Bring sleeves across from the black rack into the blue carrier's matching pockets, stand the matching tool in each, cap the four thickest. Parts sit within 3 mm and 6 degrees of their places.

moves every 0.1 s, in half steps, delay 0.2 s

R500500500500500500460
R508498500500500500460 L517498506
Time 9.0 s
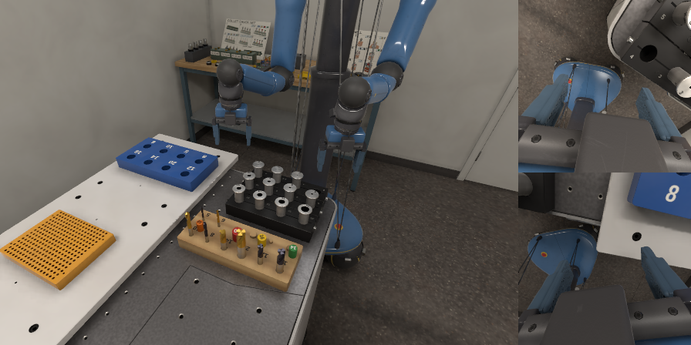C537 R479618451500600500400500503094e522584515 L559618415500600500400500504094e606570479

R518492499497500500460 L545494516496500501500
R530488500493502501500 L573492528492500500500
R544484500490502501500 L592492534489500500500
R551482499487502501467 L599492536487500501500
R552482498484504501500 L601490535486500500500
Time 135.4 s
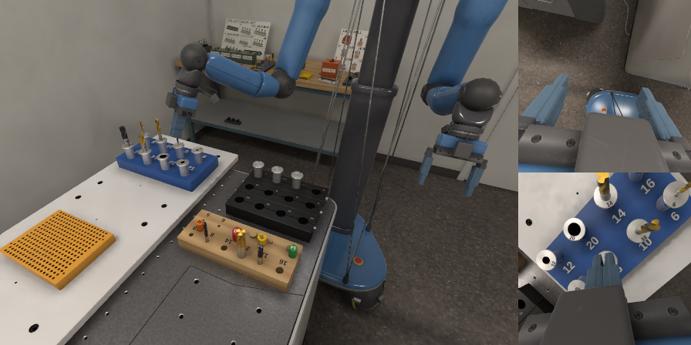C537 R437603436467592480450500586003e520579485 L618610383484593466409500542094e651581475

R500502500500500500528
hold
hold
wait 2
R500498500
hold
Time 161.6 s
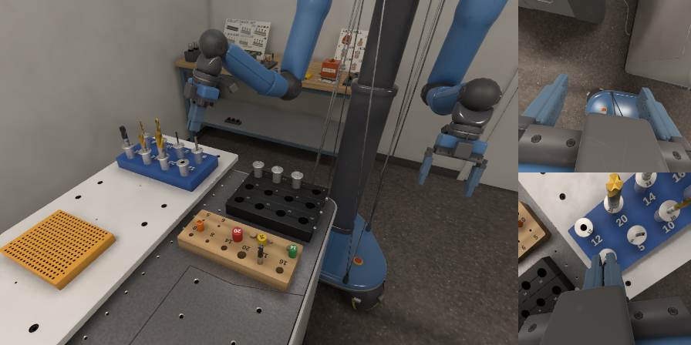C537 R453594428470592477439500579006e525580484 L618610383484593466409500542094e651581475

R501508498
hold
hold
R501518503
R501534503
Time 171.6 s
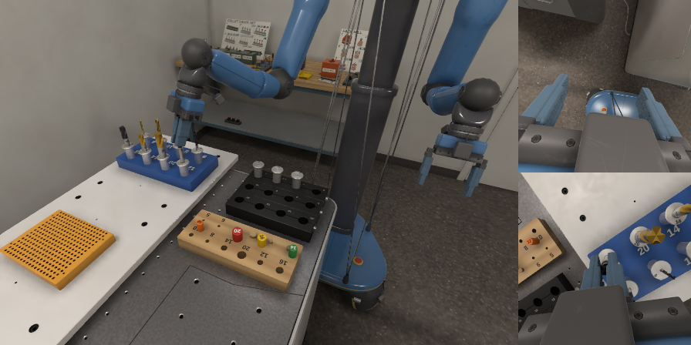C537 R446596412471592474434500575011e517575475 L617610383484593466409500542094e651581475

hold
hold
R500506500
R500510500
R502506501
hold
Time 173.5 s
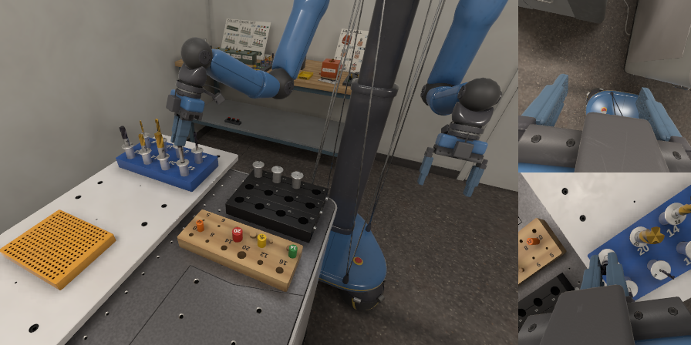C537 R446596412471592474434500575011e517575475 L618610383484593466409500542094e651581475

hold
R500516500
R500534500
R499530502
R500518500
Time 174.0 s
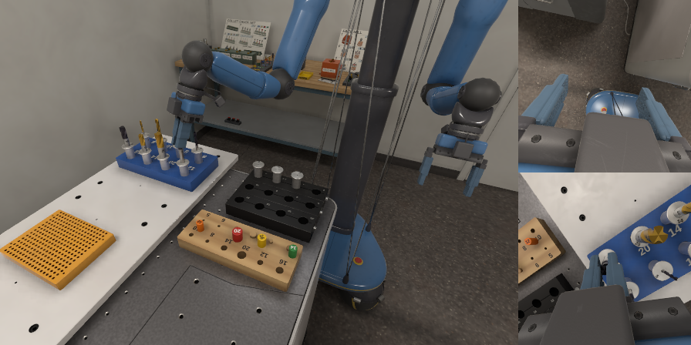C537 R446599412471592475434500575011e518576475 L617610383484593466409500542094e651581475

R502508501
R502502501
hold
hold
R500502500500500500522
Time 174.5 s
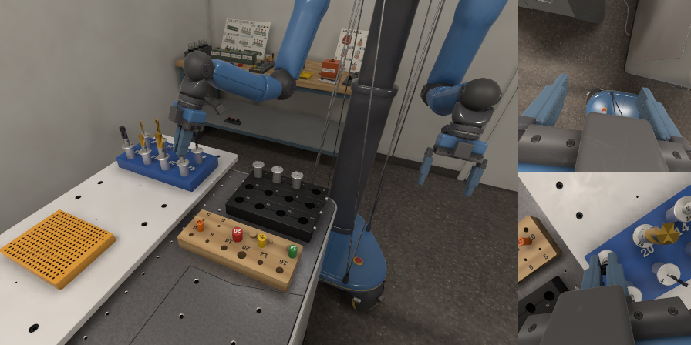C537 R446603412471592474434500575011e519577476 L618610383484593466409500542094e651581475

hold
hold
hold
hold
hold
R500476500
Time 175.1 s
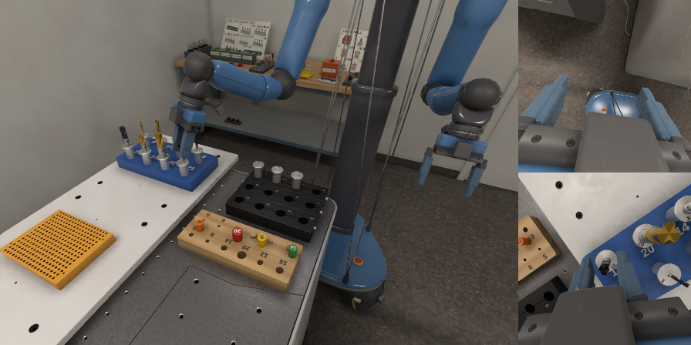C537 R446604412471592474434500575033e519577476 L617610383484593466409500542094e651581475

R500440500
R507430493
R521448480501496498500
R540472460501492498500
R561488440500488500500
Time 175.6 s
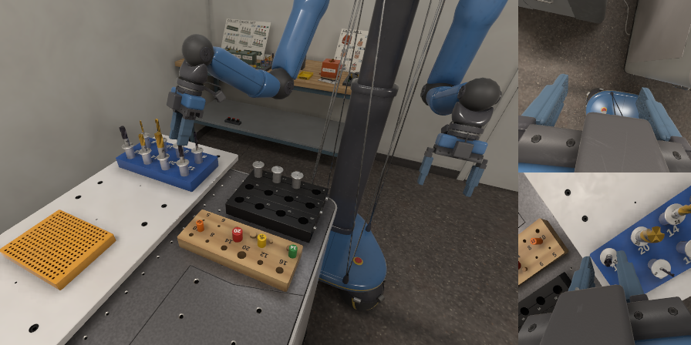C537 R447593411471592474434500575033e517575474 L617610383484593466409500542094e651581475

R576494426500484500500
R579498421500482500500
R579498421500480500500
R579500421500478500500
R579502421500478500500
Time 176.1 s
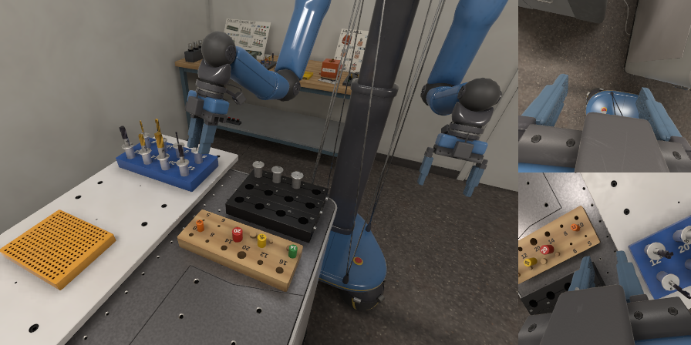C537 R465590392475592471424500565033e521574467 L618610383484593466409500542094e651581475

R578508423498478499500
R580516424498476499500
R577526424500478500500
R571542430500480500500
R564560440498480499500
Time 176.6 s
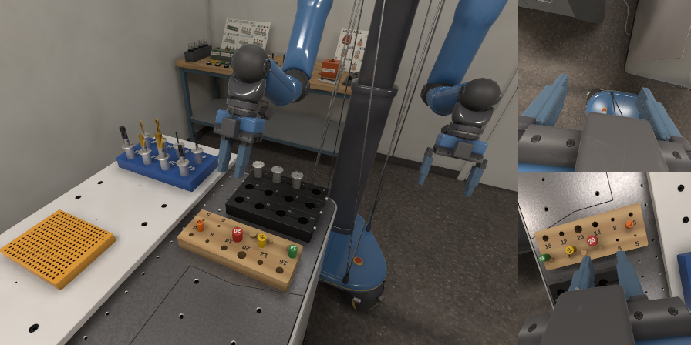C537 R487593371482592466412500547033e527571458 L617610383484593466409500542094e651581475

R552576449498480499500
R538590463498484499500
R522590479498488499500
R510578492500492500500
R504552498
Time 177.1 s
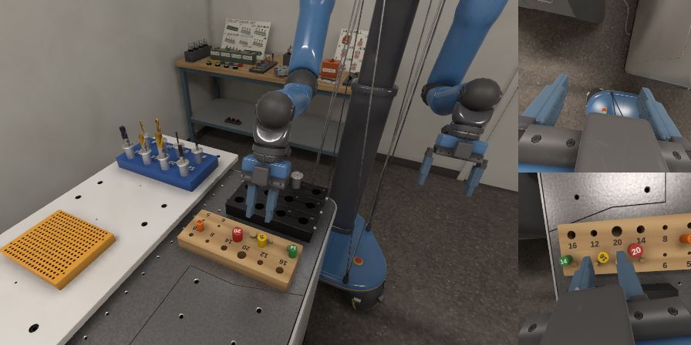C537 R502613356488593464405500532033e532570453 L618610383484593466409500542094e651581475

R500522500
R499504502
hold
hold
R499516502
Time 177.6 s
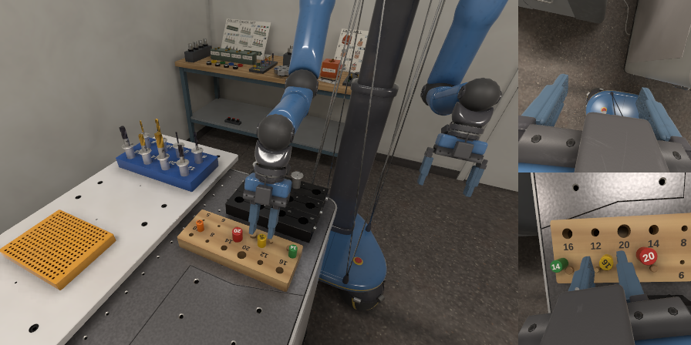C537 R502622356489593464404500529033e532570453 L618610383484593466409500542094e651581475

R501530503
R501530503
R500522500
hold
R500502500
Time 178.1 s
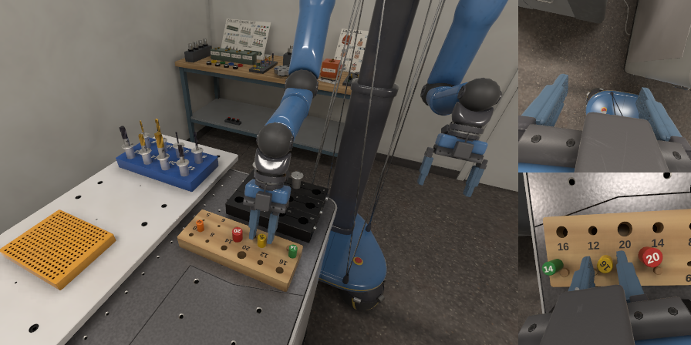C537 R502627356489593464404500530033e532570454 L617610383484593466409500542094e651581475

hold
hold
R500500500500500500467
hold
hold
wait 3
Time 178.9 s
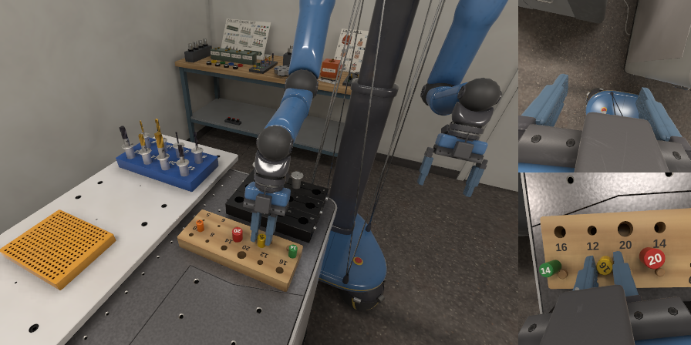C537 R502628356489593464404500530021e532570454 L617610383484593466409500542094e651581475

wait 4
R500468500
R499436502500502500500
R493412507500506500500
R485402511500512500500
R472402519500514500500
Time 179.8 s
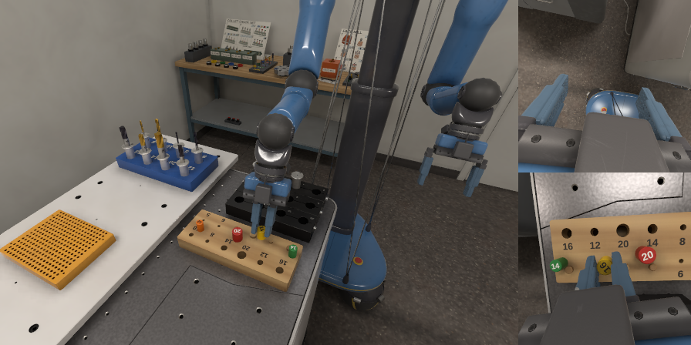C537 R502619356488592464405500531020e532570454 L617610383484593466409500542094e651581475

R458408529500514500500
R445422540500516500500
R433438548500518500500
R424456557500520500500
R418470562502520501500
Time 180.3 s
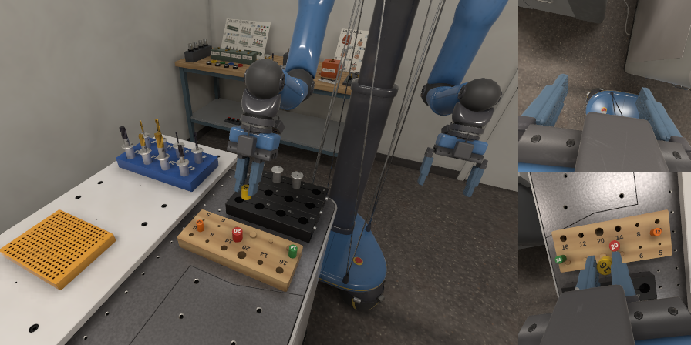C537 R492595364483592465410500543020e529570454 L618610383484593466409500542094e651581475

R414484565503520499500
R412494563500522500500
R414498565500522500500
R414500565502522501500
R414500565502522501500
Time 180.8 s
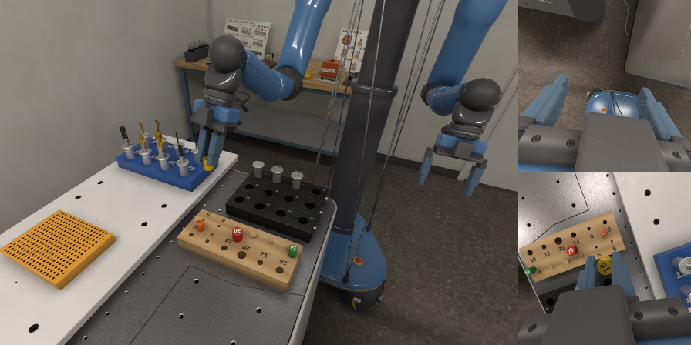C537 R469589381477592469420501560020e521570459 L617610383484593466409500542094e651581475

R414498565500522500500
R415498563500522500500
R414500565500522500500
R414500565501522503500
R416500566501520503500
